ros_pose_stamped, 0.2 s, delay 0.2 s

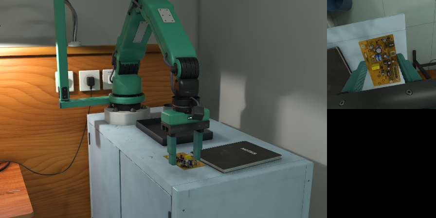R 563 -60 46, 0 0 -100, 5 -100 0, 60. Camera 1346 -500 380, -88 43 -23, 44 90 1
pose: {position: {x: 0.5629, y: -0.0603, z: 0.0462}, orientation: {x: 1.000, y: 0.024, z: 0.000, w: 0.000}}
gripper: {position: 0.0599}

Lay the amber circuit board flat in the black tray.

pose: {position: {x: 0.4652, y: -0.0162, z: 0.0723}, orientation: {x: 1.000, y: 0.015, z: 0.000, w: 0.000}}
gripper: {position: 0.0550}
